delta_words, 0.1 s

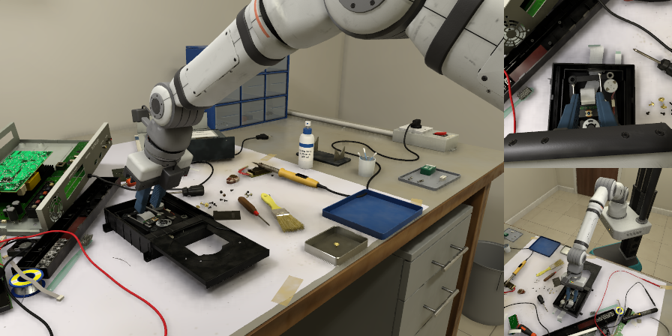R -194 315 689, -34 90 28, 64 0 77, 24. Camera 363, 0 33 94, 100 -1 0

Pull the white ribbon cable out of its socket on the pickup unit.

R right 0 open 6
